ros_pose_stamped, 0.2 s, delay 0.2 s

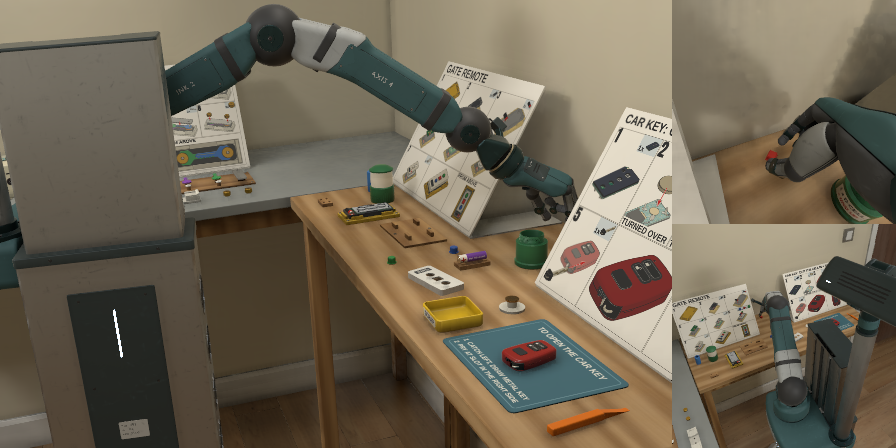R -55 -764 48, 34 -34 -88, -68 -73 2, 14, tips 15 26 124, 15 67 126, 7 44 74. Base. Camera -1323 -208 514, 94 -12 -32, -15 -99 -7
pose: {position: {x: -0.0553, y: -0.7639, z: 0.0483}, orientation: {x: 0.903, y: -0.351, z: 0.227, w: 0.102}}
gripper: {position: 0.0139}
thumb: {thumb_x: 0.0150, thumb_y: 0.0264, thumb_z: 0.1242}
index: {index_x: 0.0151, index_y: 0.0670, index_z: 0.1257}
middle: {middle_x: 0.0066, middle_y: 0.0435, middle_z: 0.0739}
base: {forward: 0.0000, left: 0.0000, turn_left: 0.000}

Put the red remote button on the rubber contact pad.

pose: {position: {x: -0.0554, y: -0.7641, z: 0.0451}, orientation: {x: 0.903, y: -0.350, z: 0.225, w: 0.107}}
gripper: {position: 0.0142}
thumb: {thumb_x: 0.0147, thumb_y: 0.0261, thumb_z: 0.1244}
index: {index_x: 0.0149, index_y: 0.0672, index_z: 0.1257}
middle: {middle_x: 0.0065, middle_y: 0.0437, middle_z: 0.0732}
